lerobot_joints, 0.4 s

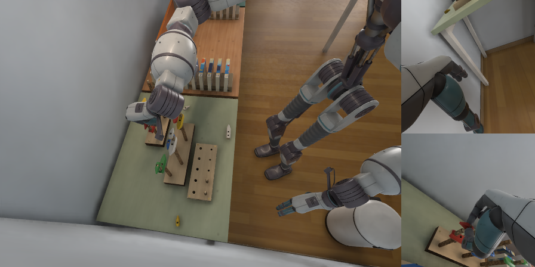R joints 85 23 -84 92 28 -104 88, 766 -61 960, -1 -25 -97, 87 -48 12, 2, tips 24 41 133, 27 71 135, 9 55 79. L joints -32 13 18 121 30 -41 -13, 249 382 652, 0 0 -100, -100 0 0, 119, tips 21 14 152, 30 -130 154, 6 -130 154. Torso joints 531. Base. Camera 621 402 1627, -6 -46 -89, -96 28 -8
{"right_j1.pos": 85.0, "right_j2.pos": 22.9, "right_j3.pos": -84.2, "right_j4.pos": 92.0, "right_j5.pos": 28.3, "right_j6.pos": -104.2, "right_j7.pos": 88.4, "right_grip.pos": 1, "right_thumb_x.pos": 24.0, "right_thumb_y.pos": 41.2, "right_thumb_z.pos": 132.8, "right_index_x.pos": 27.4, "right_index_y.pos": 71.2, "right_index_z.pos": 135.5, "right_middle_x.pos": 9.0, "right_middle_y.pos": 55.5, "right_middle_z.pos": 78.9, "left_j1.pos": -32.1, "left_j2.pos": 12.6, "left_j3.pos": 18.0, "left_j4.pos": 121.1, "left_j5.pos": 30.1, "left_j6.pos": -41.1, "left_j7.pos": -12.9, "left_grip.pos": 100, "left_thumb_x.pos": 21.4, "left_thumb_y.pos": 13.6, "left_thumb_z.pos": 151.9, "left_index_x.pos": 29.9, "left_index_y.pos": -129.6, "left_index_z.pos": 153.6, "left_middle_x.pos": 5.8, "left_middle_y.pos": -130.2, "left_middle_z.pos": 154.5, "t1.pos": 530.6, "forward.pos": 0.0, "left.pos": 0.0, "turn_left.pos": 0.0}

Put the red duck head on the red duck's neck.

{"right_j1.pos": 84.2, "right_j2.pos": 22.8, "right_j3.pos": -84.4, "right_j4.pos": 91.6, "right_j5.pos": 27.6, "right_j6.pos": -103.5, "right_j7.pos": 88.7, "right_grip.pos": 0, "right_thumb_x.pos": 25.2, "right_thumb_y.pos": 46.3, "right_thumb_z.pos": 130.8, "right_index_x.pos": 28.1, "right_index_y.pos": 66.0, "right_index_z.pos": 133.0, "right_middle_x.pos": 9.0, "right_middle_y.pos": 55.5, "right_middle_z.pos": 78.9, "left_j1.pos": -32.1, "left_j2.pos": 12.6, "left_j3.pos": 18.0, "left_j4.pos": 121.1, "left_j5.pos": 30.1, "left_j6.pos": -41.1, "left_j7.pos": -12.9, "left_grip.pos": 100, "left_thumb_x.pos": 21.4, "left_thumb_y.pos": 13.5, "left_thumb_z.pos": 151.9, "left_index_x.pos": 30.0, "left_index_y.pos": -129.5, "left_index_z.pos": 153.6, "left_middle_x.pos": 5.8, "left_middle_y.pos": -130.1, "left_middle_z.pos": 154.5, "t1.pos": 530.6, "forward.pos": -0.1, "left.pos": -0.1, "turn_left.pos": 0.0}
